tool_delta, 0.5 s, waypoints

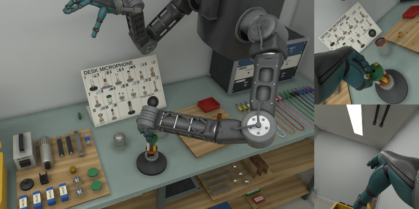R -251 380 926, -57 57 -59, -59 -79 -19, 96, tips 15 -12 123, 21 106 124, 4 106 125, -13 107 122. L -23 827 828, 0 100 0, 22 0 -98, 19, tips 15 -30 124, 24 -63 125, 6 -64 125, -10 -40 66. Base. Camera 1009, 1 62 78, 100 -2 0

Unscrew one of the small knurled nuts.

R500500500t500500500 L501501499500500500492t500496500i500504500m500504500r500500500 B500500500
